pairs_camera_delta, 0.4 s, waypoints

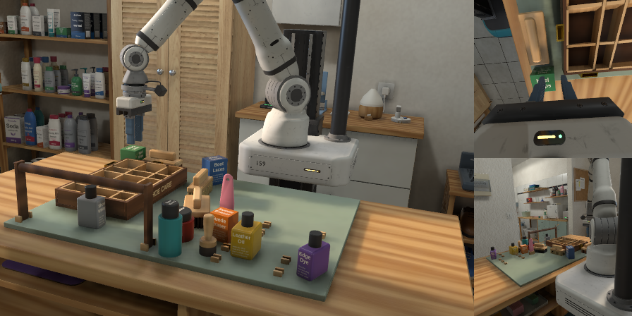R -289 -55 1365, -5 96 26, -34 23 -91, 31. Base. Camera 440, 5 -96 -27

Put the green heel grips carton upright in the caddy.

position x=-12 y=+1 z=+32 rotation rx=+0.6 ry=-0.2 rz=+0.0 grip=+43 | base forward=+0 left=+0 turn_left=+0.0
